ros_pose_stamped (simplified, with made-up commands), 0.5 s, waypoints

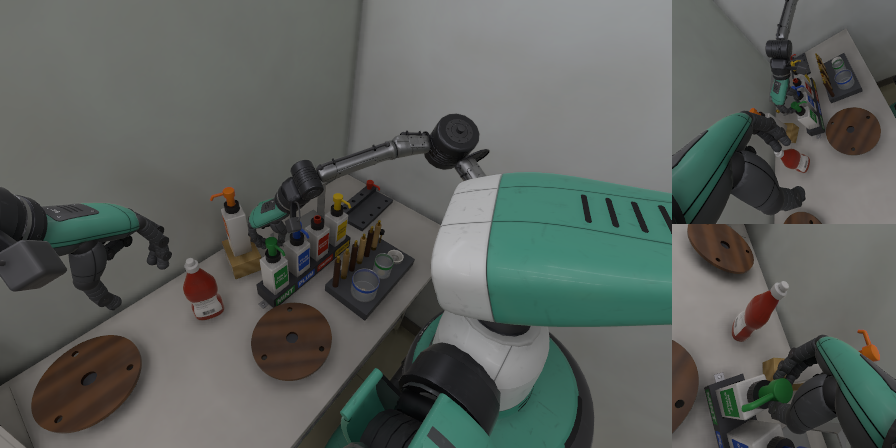R 542 42 224, 1 -12 -99, 76 64 -6, 21, tips 14 25 124, 23 62 125, 7 61 125, -10 43 56, -22 42 51. L 427 328 464, 1 0 -100, -35 94 0, 53, tips 16 -13 125, 24 -81 126, 7 -81 126, -10 -40 66, -21 -39 60. Base. Camera 97 348 800, 45 -57 -69, -74 -67 7
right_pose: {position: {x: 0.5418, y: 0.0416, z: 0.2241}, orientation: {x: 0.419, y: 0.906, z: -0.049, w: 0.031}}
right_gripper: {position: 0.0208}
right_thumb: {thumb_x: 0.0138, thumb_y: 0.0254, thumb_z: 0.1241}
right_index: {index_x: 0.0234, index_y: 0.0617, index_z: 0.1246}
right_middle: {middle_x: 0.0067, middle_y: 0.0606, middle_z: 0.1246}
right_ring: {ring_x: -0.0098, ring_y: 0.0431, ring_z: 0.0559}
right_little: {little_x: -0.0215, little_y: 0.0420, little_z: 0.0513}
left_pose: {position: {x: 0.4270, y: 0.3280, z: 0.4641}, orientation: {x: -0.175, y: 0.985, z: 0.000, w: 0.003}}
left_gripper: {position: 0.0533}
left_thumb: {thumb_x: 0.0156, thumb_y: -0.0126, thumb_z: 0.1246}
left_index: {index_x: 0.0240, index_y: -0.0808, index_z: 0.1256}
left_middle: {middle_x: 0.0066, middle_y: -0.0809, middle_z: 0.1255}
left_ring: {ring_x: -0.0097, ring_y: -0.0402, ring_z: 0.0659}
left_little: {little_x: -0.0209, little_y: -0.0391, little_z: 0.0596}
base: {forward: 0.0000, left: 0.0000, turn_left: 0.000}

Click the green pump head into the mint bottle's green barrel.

right_pose: {position: {x: 0.5435, y: 0.0342, z: 0.2527}, orientation: {x: 0.430, y: 0.901, z: -0.050, w: 0.030}}
right_gripper: {position: 0.0254}
right_thumb: {thumb_x: 0.0138, thumb_y: 0.0226, thumb_z: 0.1243}
right_index: {index_x: 0.0234, index_y: 0.0646, index_z: 0.1248}
right_middle: {middle_x: 0.0066, middle_y: 0.0635, middle_z: 0.1251}
right_ring: {ring_x: -0.0099, ring_y: 0.0432, ring_z: 0.0554}
right_little: {little_x: -0.0219, little_y: 0.0419, little_z: 0.0518}
left_pose: {position: {x: 0.4297, y: 0.3284, z: 0.4631}, orientation: {x: -0.175, y: 0.985, z: 0.000, w: 0.002}}
left_gripper: {position: 0.0537}
left_thumb: {thumb_x: 0.0155, thumb_y: -0.0127, thumb_z: 0.1247}
left_index: {index_x: 0.0239, index_y: -0.0817, index_z: 0.1256}
left_middle: {middle_x: 0.0066, middle_y: -0.0812, middle_z: 0.1255}
left_ring: {ring_x: -0.0098, ring_y: -0.0403, ring_z: 0.0654}
left_little: {little_x: -0.0215, little_y: -0.0391, little_z: 0.0590}
base: {forward: 0.0000, left: 0.0001, turn_left: 0.000}
